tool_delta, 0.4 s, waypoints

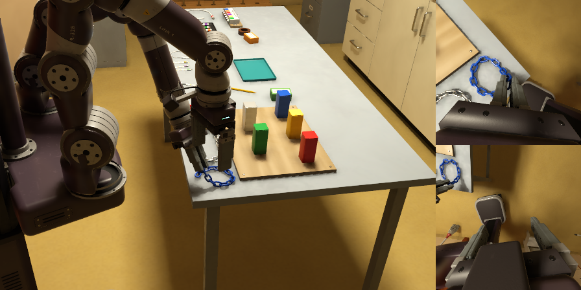R 4 597 869, 0 100 0, 53 0 -85, 94. L -22 836 1146, 39 86 -32, -64 0 -76, 12. Base. Camera 1706, 2 56 83, 100 -3 0

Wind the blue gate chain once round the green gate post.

R500500500500500500500 L536482407503502493488
